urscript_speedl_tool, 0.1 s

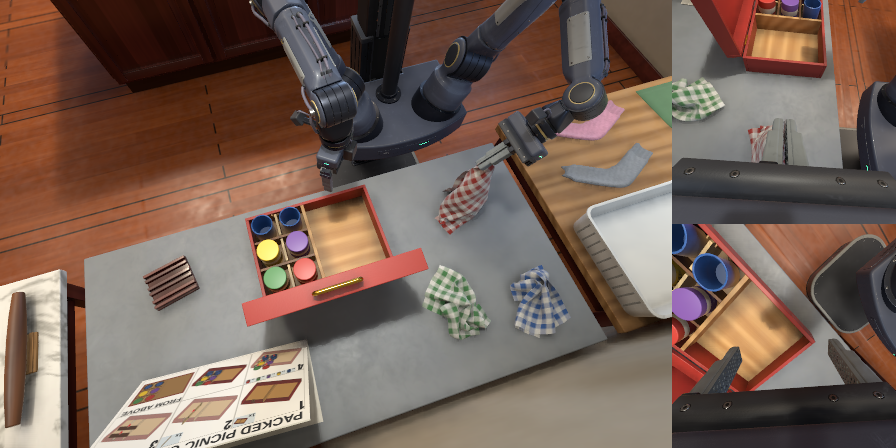R -11 718 440, 0 100 0, 35 0 94, 100. L 342 703 441, -67 71 -21, -30 0 95, 2. Base. Camera 1730, -2 93 38, 100 2 0

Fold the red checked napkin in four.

speedl(in_tool([-0.127, 0.069, -0.007, -0.02, -0.01, 0.51]), a=5) # right
rq_move(24) # right
speedl(in_tool([-0.161, 0.003, -0.007, 0.00, 0.00, 0.00]), a=5) # left
rq_move(254) # left
set_base([0.000, 0.000, 0.00])
